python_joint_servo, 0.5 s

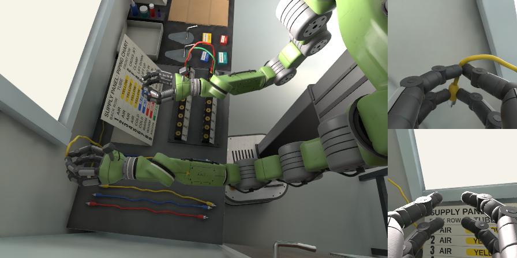R joints -21 -38 43 106 113 30 -38, 559 -114 1095, 99 -2 10, -1 -100 -10, 22, tips 19 -19 147, 18 19 147, -18 19 147, -18 -19 147. L joints -1 15 15 95 23 -43 67, 759 152 1144, 99 -14 -3, -14 -90 -42, 0, tips 19 17 146, 18 4 142, -18 -9 144, -18 12 146. Torso joints 709. Base. Camera 460 336 1776, -6 -38 -92, -100 9 3
right.servo_j([-0.369, -0.666, 0.748, 1.846, 1.973, 0.525, -0.661])
right.gripper.move(0.022)
right.move_thumb(0.019, -0.019, 0.147)
right.move_index(0.018, 0.019, 0.147)
right.move_middle(-0.018, 0.019, 0.147)
right.move_ring(-0.018, -0.019, 0.147)
left.servo_j([-0.023, 0.263, 0.261, 1.664, 0.398, -0.758, 1.173])
left.gripper.move(0.000)
left.move_thumb(0.019, 0.017, 0.146)
left.move_index(0.018, 0.004, 0.142)
left.move_middle(-0.018, -0.009, 0.144)
left.move_ring(-0.018, 0.012, 0.146)
torso.move(0.709)
base.move(0.000, 0.000, 0.000)

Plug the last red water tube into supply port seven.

right.servo_j([-0.366, -0.665, 0.752, 1.841, 1.981, 0.523, -0.667])
right.move_thumb(0.019, -0.020, 0.147)
right.move_ring(-0.018, -0.020, 0.147)
left.servo_j([0.051, 0.340, 0.241, 1.580, 0.557, -0.758, 1.036])
left.move_thumb(0.019, -0.016, 0.127)
left.move_index(0.018, 0.040, 0.109)
left.move_middle(-0.018, 0.033, 0.113)
left.move_ring(-0.018, -0.035, 0.111)
